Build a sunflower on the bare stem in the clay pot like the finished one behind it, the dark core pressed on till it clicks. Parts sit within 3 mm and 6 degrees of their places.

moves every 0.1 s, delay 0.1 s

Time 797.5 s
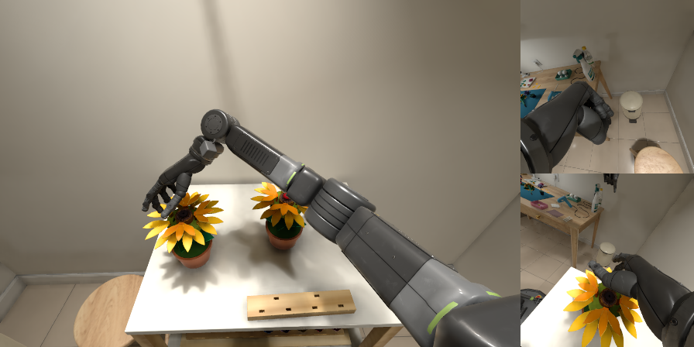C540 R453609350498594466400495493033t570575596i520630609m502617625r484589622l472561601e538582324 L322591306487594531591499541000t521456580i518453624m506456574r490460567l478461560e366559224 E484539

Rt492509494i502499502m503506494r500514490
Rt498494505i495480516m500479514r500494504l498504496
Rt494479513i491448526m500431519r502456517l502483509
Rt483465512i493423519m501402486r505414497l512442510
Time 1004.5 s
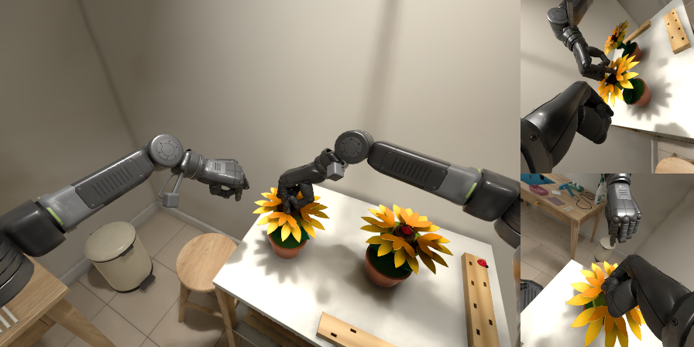C540 R519615354487597477410498543000t521544580i517548625m506544574r490540566l478539560e608570307 L486612363519595526402521497000t521456580i518453624m506456574r490460566l478461560e410571289 E484539

R499493499
R499491499
R500488499e501492501
R500485498e500491502
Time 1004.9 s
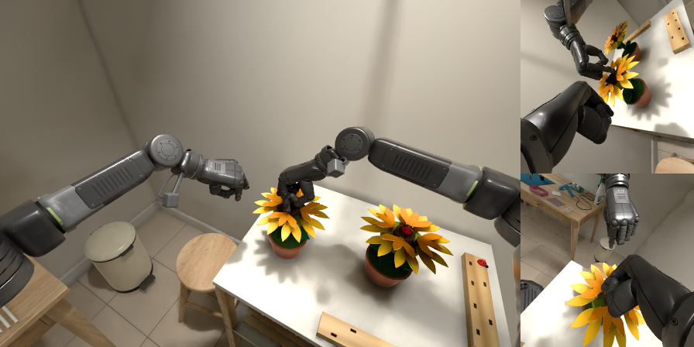C540 R519612355487597477410498543000t521544580i517548625m506544574r490540566l478539560e608569307 L486612363519595526402521497000t521456580i518453624m506456574r490460566l478461560e410571289 E484539

R499480498
R499479498
R499485499
hold
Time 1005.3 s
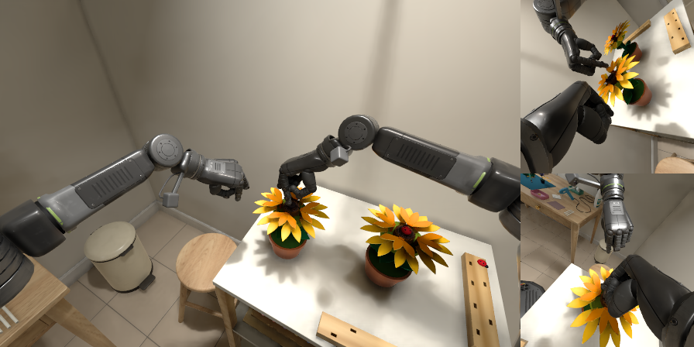C540 R520605354487597478410498543000t521544580i517548625m506544574r490540566l478539560e608566308 L487612363519595526402521497000t521456580i518453624m506456574r490460566l478461560e410571289 E484539

hold
hold
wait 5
Rt500500502i500503501
Rt499498518i498517504
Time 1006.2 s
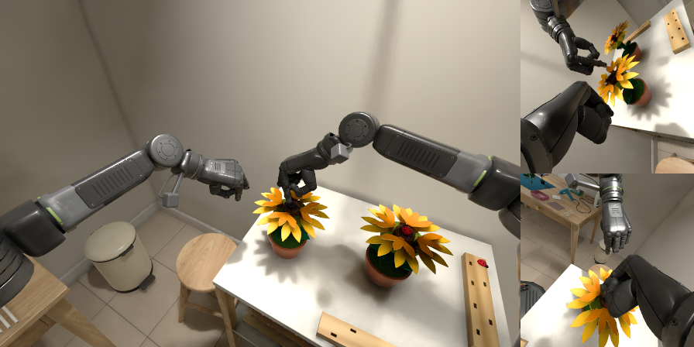C540 R519605354487597478410498543000t521544580i517548625m506544574r490540566l478539560e608565308 L487612363519595526402521497000t521456580i518453624m506456574r490460566l478461560e410571289 E484539

Rt497481538i497538503
Rt495458540i498543500l501500500
Rt496448524i500540496
Rt497464507i500527495
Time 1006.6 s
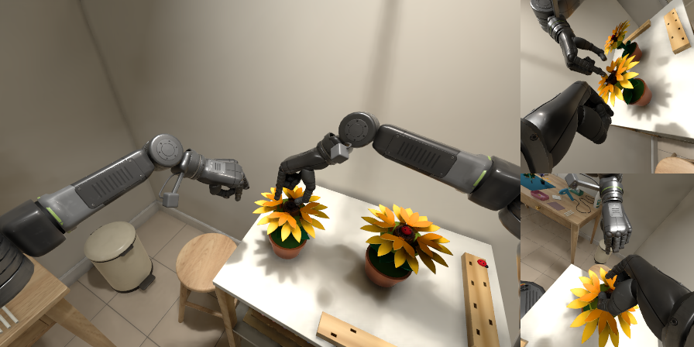C540 R519605354487597477410498543032t517517623i515585628m506544574r490540566l478539560e608565308 L487612363519595526402521497000t521456580i518453624m506456574r490460566l478461560e410571289 E484539

Rt499481498i500515496
hold
hold
R511489496499504496500t500507501i500494501 L493499499
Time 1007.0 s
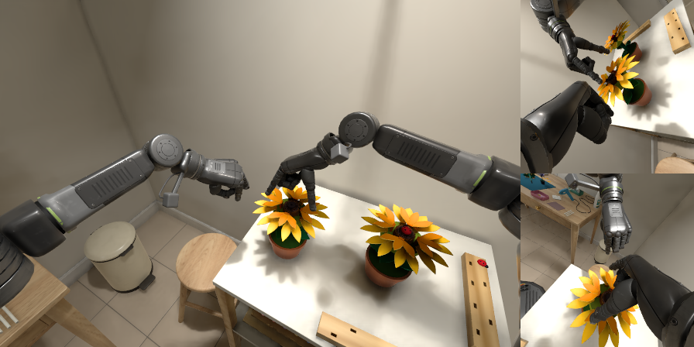C540 R519605354487597477410498543070t515488623i515604624m506544574r490540566l478538560e608565308 L486612363519595526402521497000t521456580i518453624m506456574r490460566l478461560e410571289 E484539

R523480494497508492500t500511501i500489501 L485499500
R537476497496511488500t500512501i500488501 L475499500
R546479502495512486500t500510498i500492499 L469499500
R553482508496514485500t500510492i500492490 L463500502e486499491
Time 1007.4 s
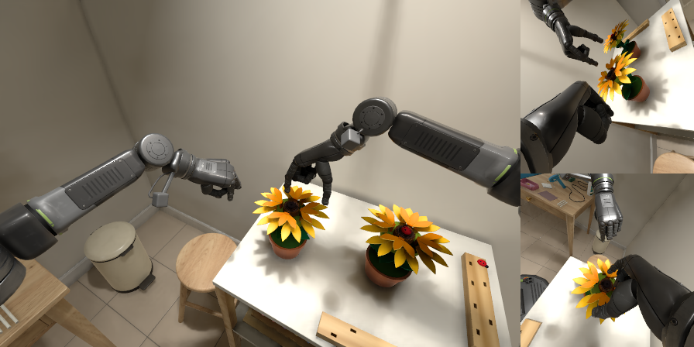C540 R531598353496597474416510553052t515500625i515591626m506544574r490540566l478538560e611561305 L480612364519595526402521497000t521456580i518453624m506456574r490460566l478461560e407572288 E484539

R555487511497514485500t500513484i500490485 L463500502
R556493512498513485500t500510485i501490484 L467500502
R556498512499513486500t501509490i501490491 L474500500
R557501512500513486500t501507496i500499500 L485499499
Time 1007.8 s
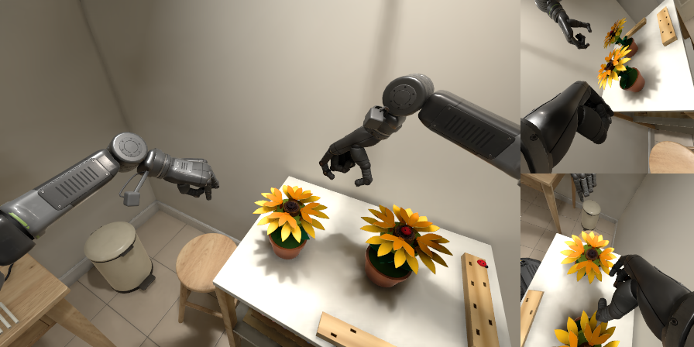C540 R554594358510595470431528567031t516515609i516578610m506544574r490540566l478538560e616557301 L466613365519595526402521497000t521456580i518453624m506456574r490460566l478461560e402572284 E484539

R556503511501513487500i499503502m500500499r500500499l501501499
R557506509502513488500t500502499i501496498m501500500r501500500l501501500
R556508508503513489500t500502500i501493497m500500501r500500501
R556511506504513490500t500502500i501493498m500500501r500500501
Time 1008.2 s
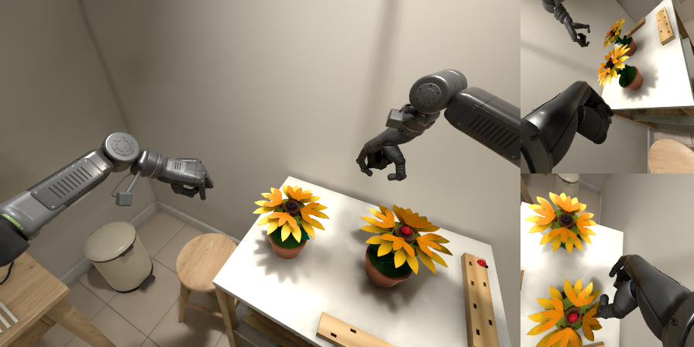C540 R578596363520593468451538578023t517521607i516575609m506544574r490540566l479539560e620556296 L464613365519595526402521497000t521456580i518453624m506456574r490460566l478461560e401572284 E484539

R556514504505514490500t500502500i500498500
R555516501506514492500i500499500
R555518499507514493500t500501500
R555520497507514495500t500498499i500498499m500500499r500500499l500500499
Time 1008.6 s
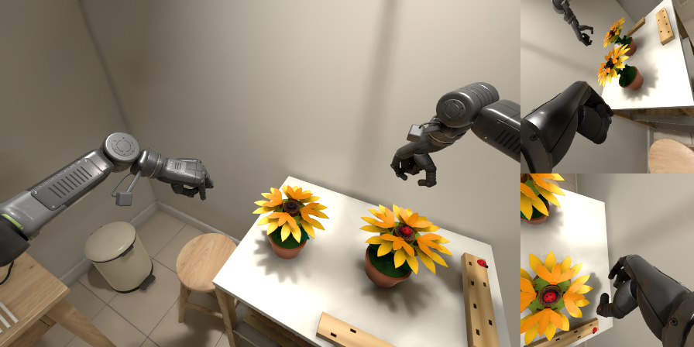C540 R601602365525592470472537589019t517523607i517570608m506544575r490540566l479539560e625556288 L463613365519595526402521497000t521456580i518453624m506456574r490460566l478461560e401572284 E484539

R553523495508514496500t500501500i500499500
R552526492509514498500
R551527489510514499500i500501500
R549529486510515500500m500500501
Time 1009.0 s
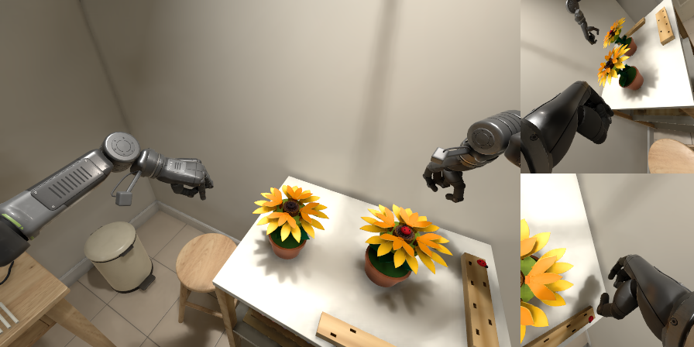C540 R623613363523594475492527596018t516524607i517569608m506544574r490540566l479539559e630555277 L463613365519595526402521497000t521456580i518453624m506456574r490460566l478461560e401572284 E484539

R547531484510516501500r500500501e508495475
R545534481510516503500e506496478
R542536479511516504500e506498480
R540537477511517505500e503496485
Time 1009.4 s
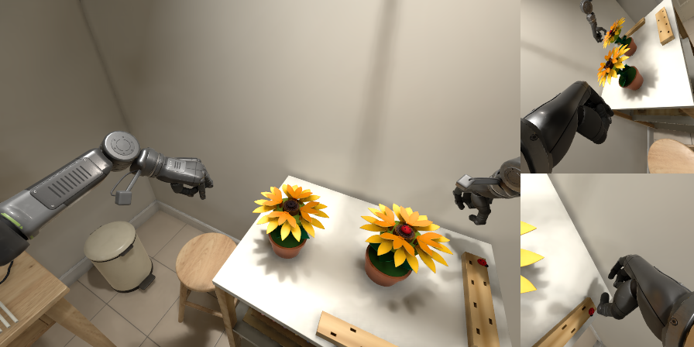C540 R642626357516597484513514598017t516524607i517570608m506544575r490540566l479539559e633552267 L463612365519595526402521497000t521456580i518453624m506456574r490460566l478461560e401572284 E484539

R536539476510517506500e502497491
R532541476509516506500e501501497
R527539478509515506500e500503502
R520532481507513505500
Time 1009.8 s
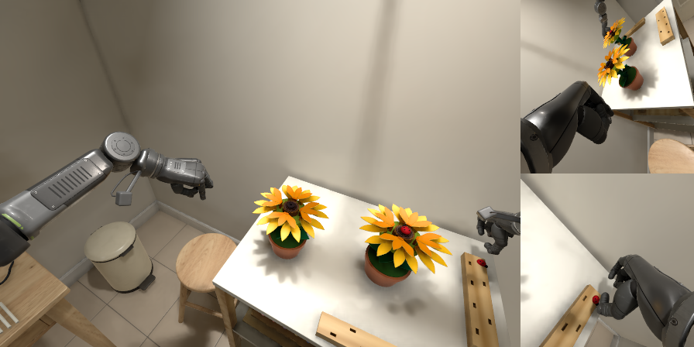C540 R656643348505600494535503594018t516524607i517570608m506544575r490540566l479539559e634552263 L463613365519595526402521497000t521456580i518453624m506456574r490460566l478461560e400572284 E484539

R513523486505510504500
R505512493503506502500
R501504497
hold
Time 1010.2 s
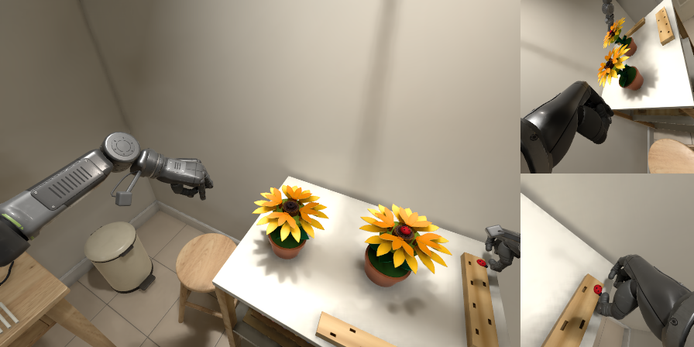C540 R660652344500600500546500589018t516524607i517570608m506544575r490540566l479539559e633553264 L463613365519595526402521497000t521456580i518453624m506456574r490460566l478461560e400572284 E484539

hold
hold
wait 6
R498507499
R497515499500499500500
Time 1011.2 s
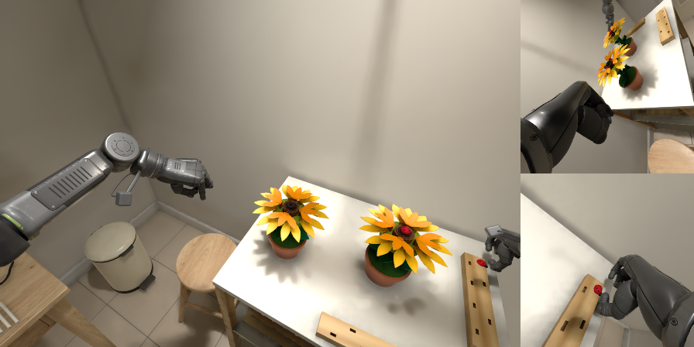C540 R660652344500600500546500589018t516524607i517570608m506544575r490540566l479539559e633553264 L463613365519595526402521497000t521456580i518453624m506456574r490460566l478461560e400572284 E484539

R497518499
R499514499
R498508500
R499502499500500500500
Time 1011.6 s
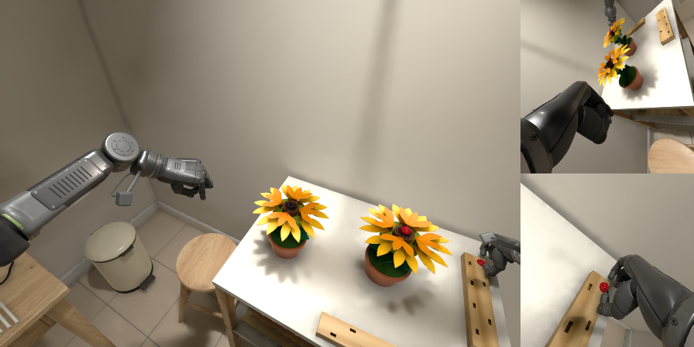C540 R660659344500600500545500589018t516524607i517570608m506544575r490540566l479539559e632556269 L463613365519595526402521497000t521456580i518453624m506456574r490460566l478461560e400572284 E484539

hold
Rt501503500i500497500
Rt501505500i501492500
R499499499i501495500
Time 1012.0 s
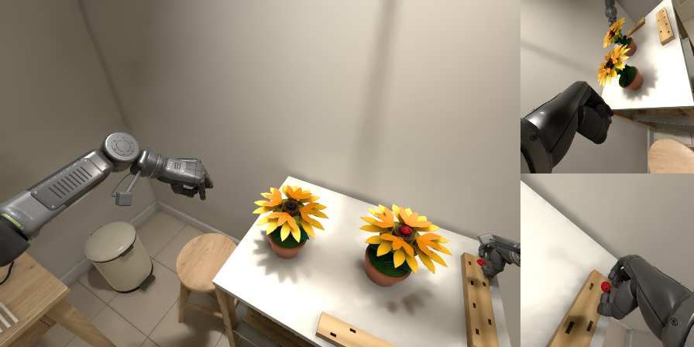C540 R660660344500600500545500589017t517525607i517570608m506544575r490540566l479539559e632556269 L463613365519595526402521497000t521456580i518453624m506456574r490460566l478461560e401572284 E484539

Ri500495500
Ri500496500
R498499499t500501500
Rt500503500
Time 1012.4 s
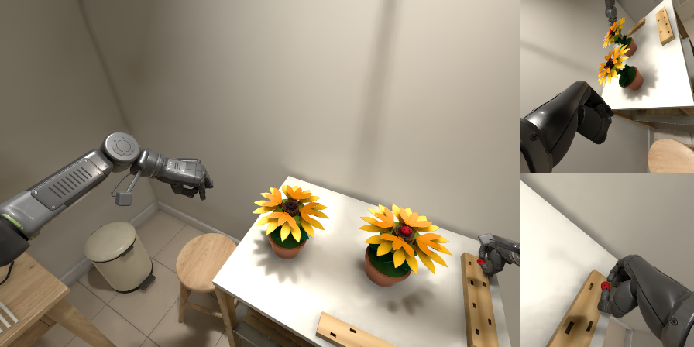C540 R660660344500600500545500589009t517529607i518563608m506544575r490540566l479539559e632556269 L463613365519595526402521497000t521456580i518453624m506456574r490460566l478461560e400572284 E484539

Rt500504500
Rt500501499i500498499m500500499r500500499
Ri500497499m500500497r500500497l500500498
Rt501501498i501496498
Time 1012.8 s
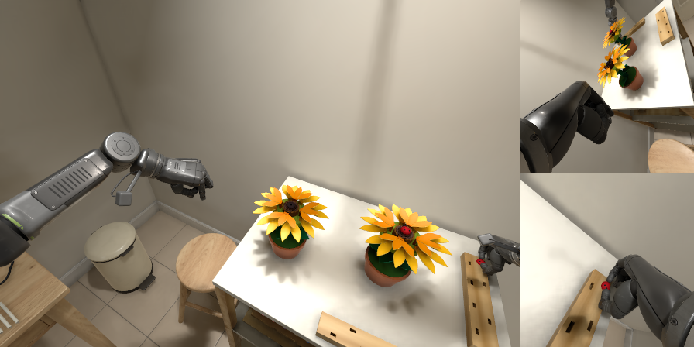C540 R660660344500600500545500589006t517531607i518562608m506543574r490540566l479539559e632556270 L463613365519595526402521497000t521456580i518453624m506456574r490460566l478461560e401572284 E484539

R499499499m500500497r500500497l500500497
Rt500502499m500500497r500500497
Ri500497499m500500497r500501498
Rl500501499
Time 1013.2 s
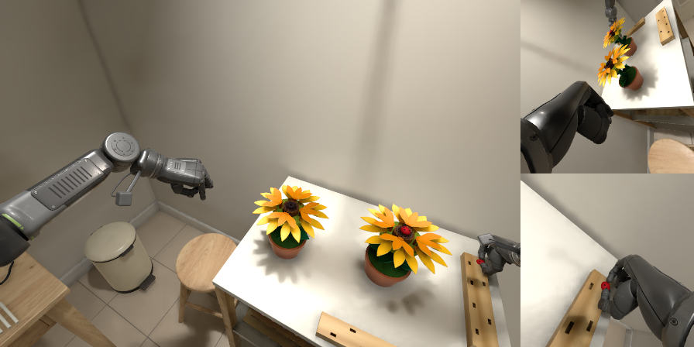C540 R660660344500600500545500589006t518531606i518561608m506544570r490540562l478540556e632556270 L463613365519595526402521497000t521456580i518453624m506456574r490460566l478461560e401572284 E484539

hold
hold
R499496499
R499493499
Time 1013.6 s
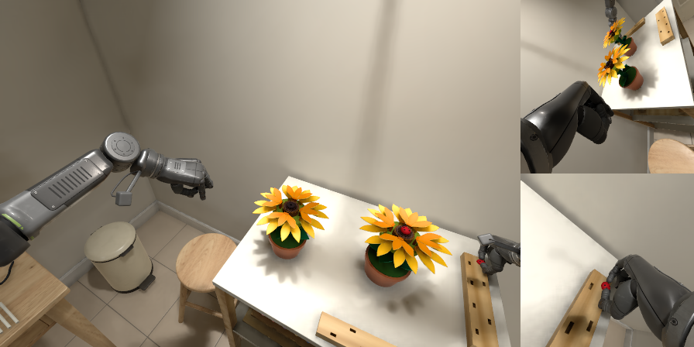C540 R660660344500600500545500589006t518531606i518561608m506544569r490541561l478540555e632556270 L463613365519595526402521497000t521456580i518453624m506456574r490460566l478461560e401572284 E484539

R498490498
R498489498
R499488499
R499489499
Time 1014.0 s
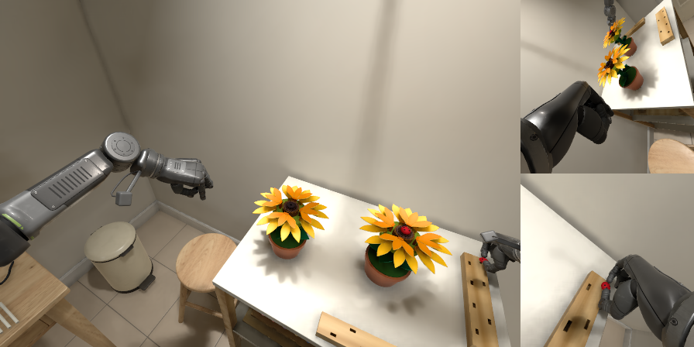C540 R660656344500600500545500589005t518532606i518560608m506544569r490541561l478540555e633555267 L463613365519595526402521497000t521456580i518453624m506456574r490460566l478461560e400572284 E484539

R499493499
hold
hold
hold
hold
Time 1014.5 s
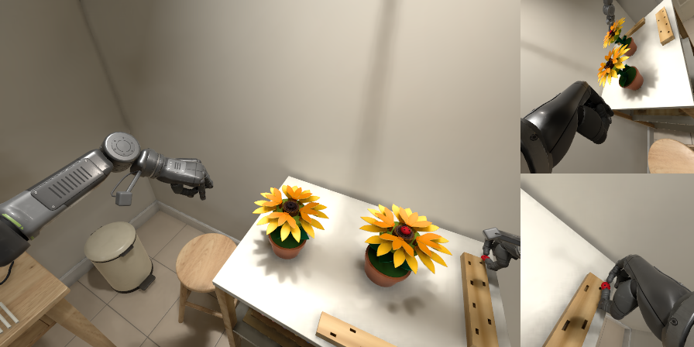C540 R660654344500600500545500589005t518532606i518560608m506544569r490541561l478540555e633554266 L463613365519595526402521497000t521456580i518453624m506456574r490460566l478461560e400572284 E484539

R492485505499502501500
R485470513497505501500
R478458518496507501500
R474453520496508501500
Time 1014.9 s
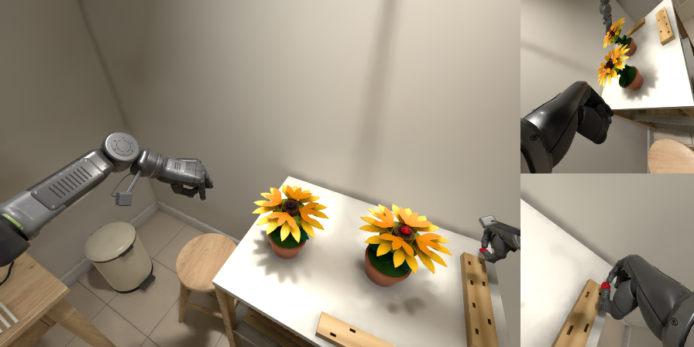C540 R656647347499600497549503587005t518532606i518560608m506544569r490541561l478540555e633553264 L463613365519595526402521497000t521456580i518453624m506456574r490460566l478461560e400572284 E484539

R470452520496508501500
R467453520496508501500
R464457518496507501500
R461459518496507501500
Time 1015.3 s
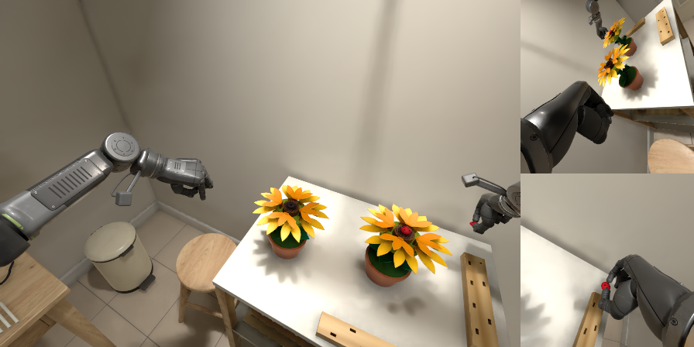C540 R644628355497600492558508581005t518532606i518560608m506544569r490541561l478540555e633552264 L463613365519595526402521497000t521456580i518453624m506456574r490460566l478461560e401572284 E484539

R457462516496507501500
R455464514496507501500
R452467512497507500500
R449470510498507500500
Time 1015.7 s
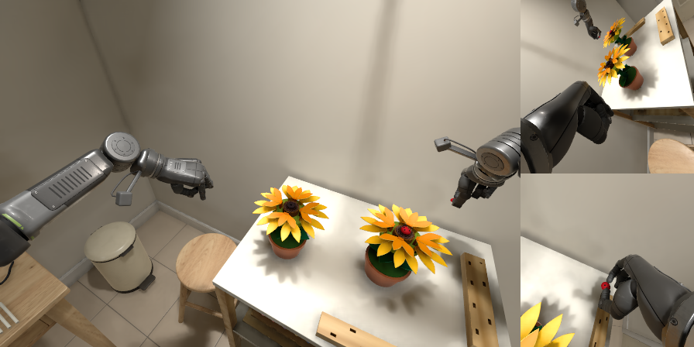C540 R627614362495599488566513574005t518532606i518560608m506544569r490541561l478540555e632554271 L463613365519595526402521497000t521456580i518453624m506456574r490460566l478461560e401572284 E484539

R447473509498506500500
R447476507498506500500
R444479506499505499500
R443483505500505499500e482500535
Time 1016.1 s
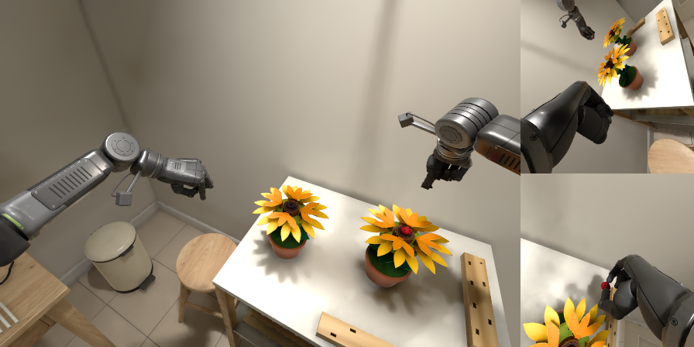C540 R606603366494599486572514568005t518532606i518560608m506544569r490541561l478540555e627556283 L463613365519595526402521497000t521456580i518453624m506456574r490460566l478461560e401572284 E484539

R442486503501505499500e479498535
R442487502501505499500
R441491500501504498500
R441493500502504498500
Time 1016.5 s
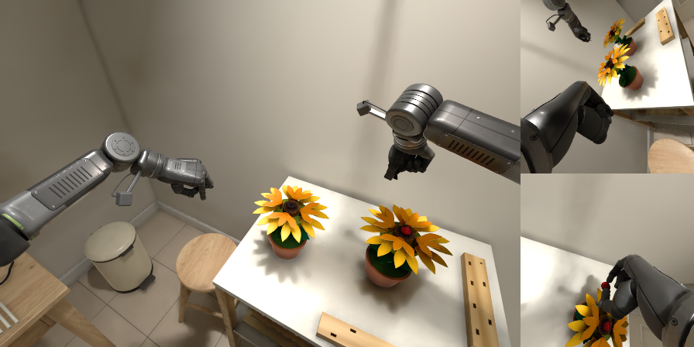C540 R583598368495599488577512563005t518532606i518560608m506544569r490541561l478540555e620556296 L463613365519595526402521497000t521456580i518453624m506456574r490460566l478461560e401572284 E484539

R440497498502503498500
R440499497503503499500e465497533
R440501496503503498500e463488531
R441503494504503498500e461480529
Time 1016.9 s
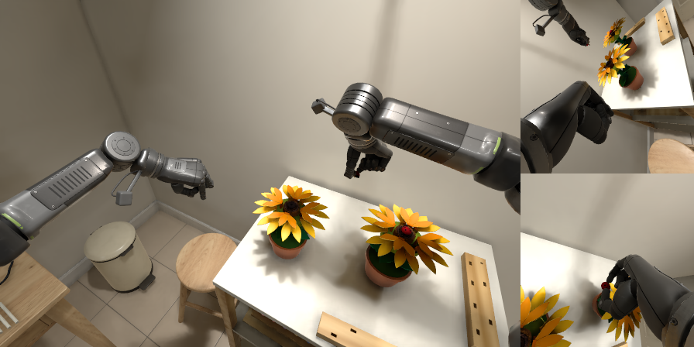C540 R559597367497600492580507559005t518532606i518560608m506544569r490541561l478540555e607556310 L464612365519595526402521497000t521456580i518453624m506456574r490460566l478461560e401572283 E484539

R442506492505503498500i501497498r500500499e459479527
R443511491505502498500e455479524 Le501501501
R447512490504501499500e454478520
R453515488504500499500e458479515
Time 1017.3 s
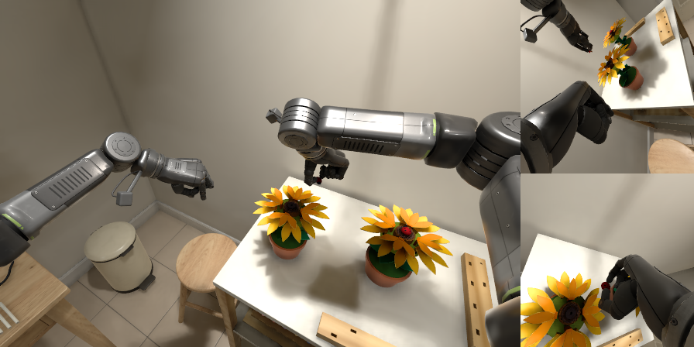C540 R536601365500600498582501557005t518532606i518560607m506544569r490541561l478540555e590548321 L464613365519595526402521497000t521456580i518453624m506456574r490460566l478461560e401572284 E484539

R465513488503500499500e466483510
R478511489502499499500e476489506
R490506494e489492502
Re495498501
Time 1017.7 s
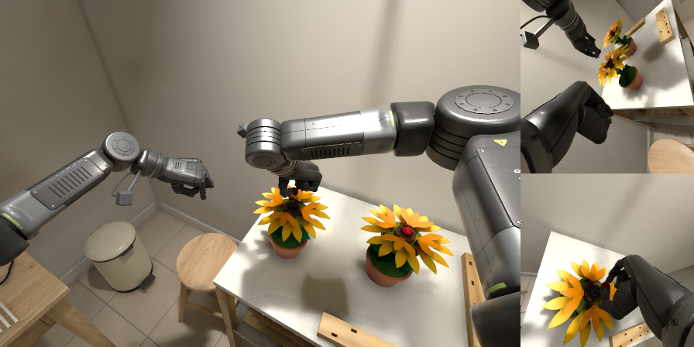C540 R523607361502600502582497557005t518532606i519560607m506544569r490541561l478540555e576541326 L464612365519595526402521497000t521456580i518453624m506456574r490460566l478461560e401572284 E484539

hold
hold
hold
hold
hold
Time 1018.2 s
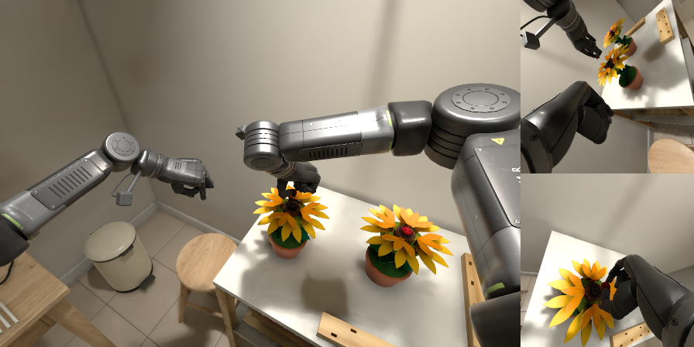C540 R523607361502600502582497557005t518532606i519560607m506544569r490541561l478540555e575541326 L464613365519595526402521497000t521456580i518453624m506456574r490460566l478461560e401572284 E484539

hold
hold
L500499499
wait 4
R501499498
hold
hold
hold
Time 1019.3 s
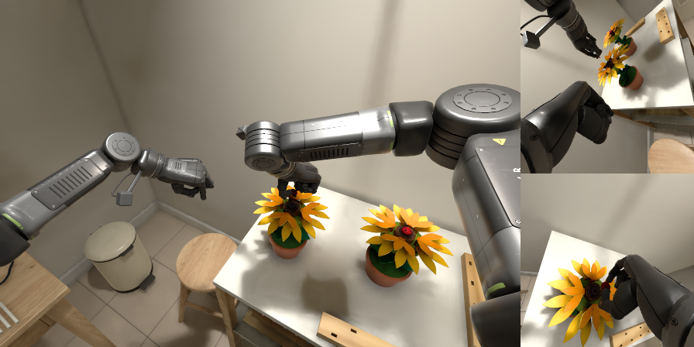C540 R523607361502600502582497557005t518532606i519560607m506544569r490541561l478540555e575541326 L464613365519595526402521497000t521456580i518453624m506456574r490460566l478461560e401572284 E484539

R500503499
R500508499501501500500
R500513499
R500513499500501499500
R500512498500501499500
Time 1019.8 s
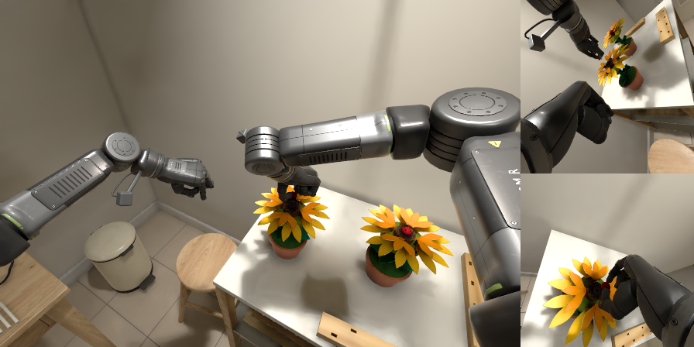C540 R523610361502600503582497557005t518532606i519560607m506544569r490541561l478540555e575543326 L464613365519595526402521497000t521456580i518453624m506456574r490460566l478461560e401572284 E484539

R500510498
R500506499
R500503499
R500501499
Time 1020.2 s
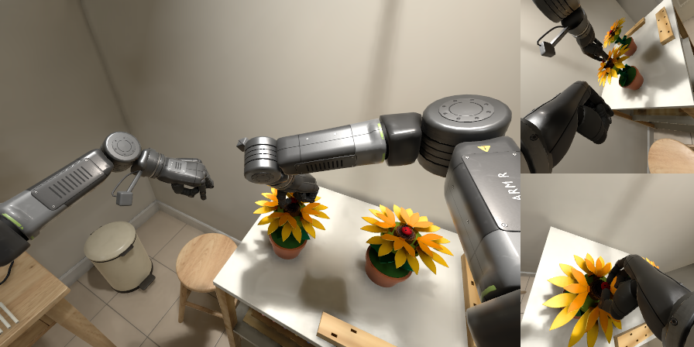C540 R523615361503600503583496556005t518532606i519560607m506544569r490541561l478540555e574545327 L464613365519595526402521497000t521456580i518453624m506456574r490460566l478461560e401572284 E484539

hold
hold
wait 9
R500500499
R500501499
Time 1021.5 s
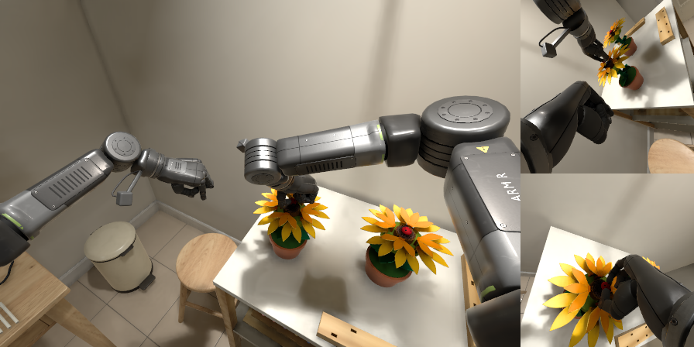C540 R523615361503600503583496556005t518532606i519560607m506544569r490541561l478540555e574545327 L464613365519595526402521497000t521456580i518453624m506456574r490460566l478461560e401572284 E484539

hold
R500501498
hold
R500501499
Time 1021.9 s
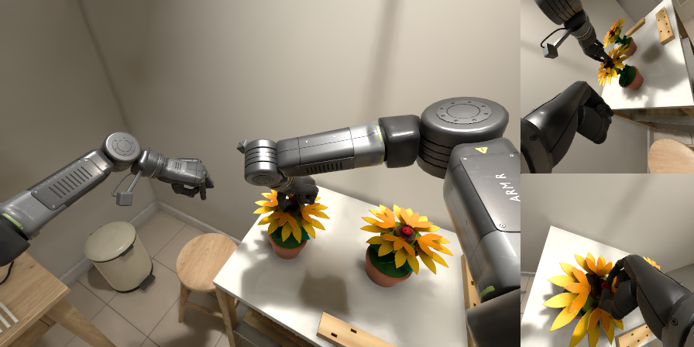C540 R523616361503600503583496556005t518532606i519560607m506544569r490541561l478540555e574546327 L464613365519595526402521497000t521456580i518453624m506456574r490460566l478461560e401572284 E484539

hold
R500501499
hold
hold
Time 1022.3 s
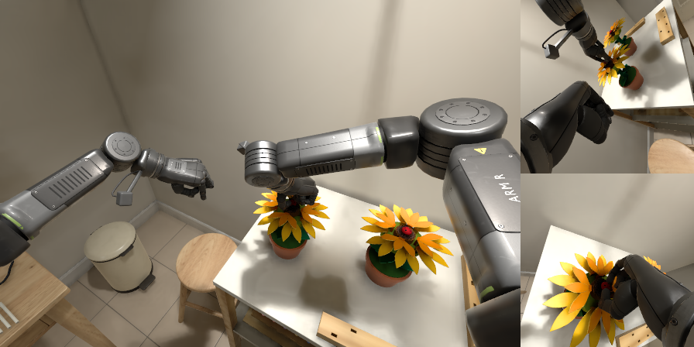C540 R523617361503600503583496556005t518532606i519560607m506544569r490541561l478540555e574546327 L464613365519595526402521497000t521456580i518453624m506456574r490460566l478461560e401572284 E484539

hold
hold
hold
hold
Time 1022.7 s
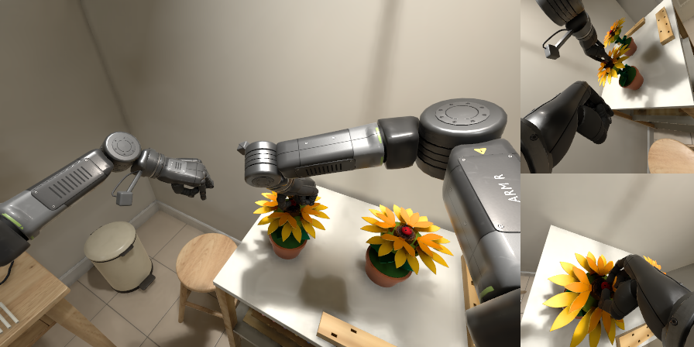C540 R523617361503600503583496556005t518532606i519560607m506544569r490541561l478540555e574546327 L464613365519595526402521497000t521456580i518453624m506456574r490460566l478461560e401572284 E484539

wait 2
R499500499
hold
R500501499
R500501499
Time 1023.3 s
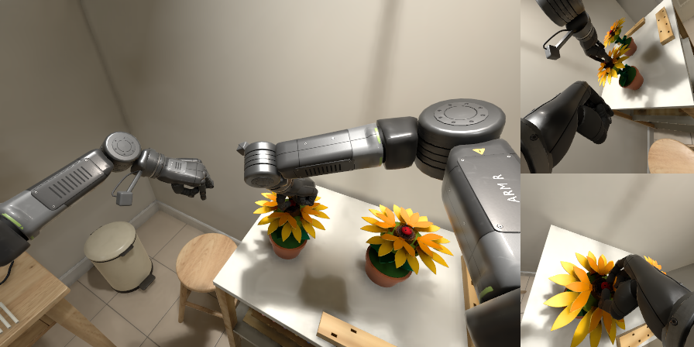C540 R523617361503600503583496556005t518532606i519560607m506544569r490541561l478540555e573547327 L464613365519595526402521497000t521456580i518453624m506456574r490460566l478461560e401572284 E484539

R500501499
hold
R500500499
Ri500498500
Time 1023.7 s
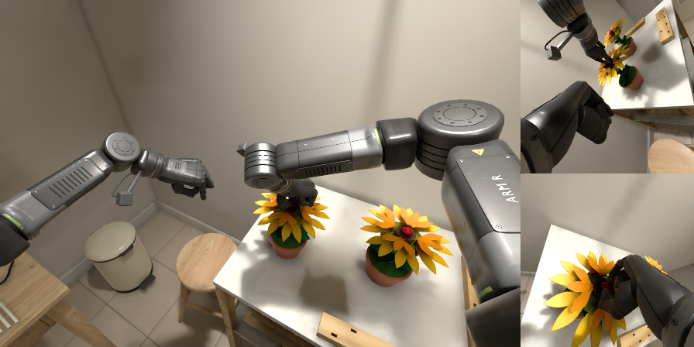C540 R523618361503600503583496556005t518532606i519560607m506544569r490541561l478540555e573547327 L464613365519595526402521497000t521456580i518453624m506456574r490460566l478461560e401572284 E484539

Rt500501500i500499500
Rt500499500i500501500
Rt500498500
Rt500497500i500502500
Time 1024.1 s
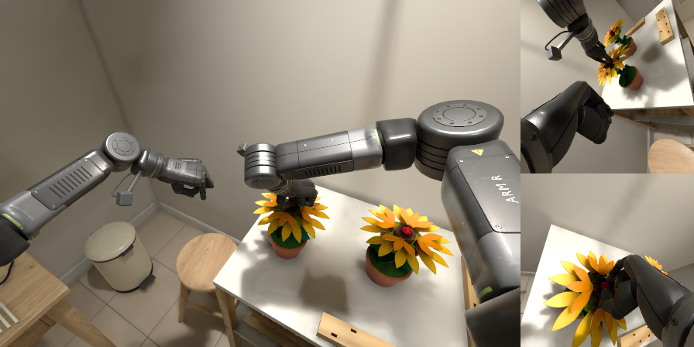C540 R523618361503600503583496556006t518531606i519560607m506544569r490541561l478540555e573547327 L464613365519595526402521497000t521456580i518453624m506456574r490460566l478461560e401572284 E484539

Rt500496500i499506500m500500502r500500502l500500501
Rm500500504r500499503l500500502
Ri499504500m500500504
Rm500500503r500500502l500500502
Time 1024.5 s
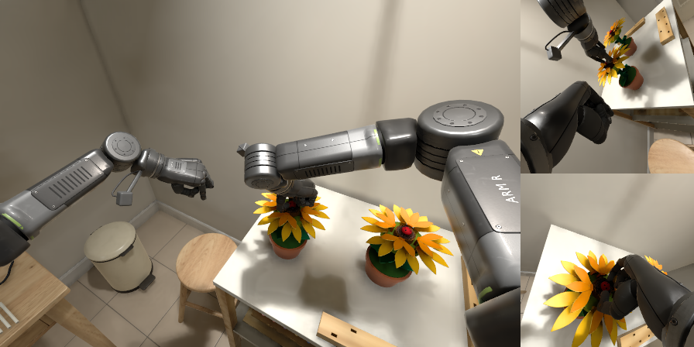C540 R523618361503600503583496556013t518527606i518566607m506543571r490540563l478540556e573547327 L464613365519595526402521497000t521456580i518453624m506456574r490460566l478461560e401572284 E484539

Rm500500502r500500502
hold
Rr500500502l501499502
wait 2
R500497499
R500495499
